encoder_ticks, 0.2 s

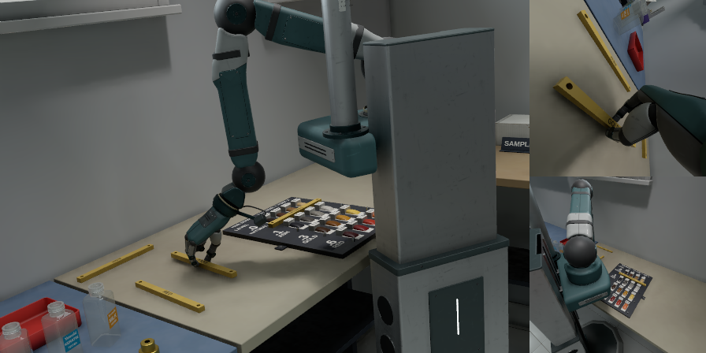R joints -71 59 124 -47 -36, 219 435 21, 40 7 -91, -16 99 0, 5, tips 15 33 124, 16 61 125, 7 44 68. Torso joints 799. Base. Camera -1137 708 582, 92 -31 -26, -34 -93 -11
1242,2723,3457,1518,1633,5,15,33,124,16,61,125,7,44,68,799,0,0,2048

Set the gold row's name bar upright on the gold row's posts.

1242,2695,3473,1529,1634,0,15,38,123,16,56,124,7,44,68,799,0,0,2048
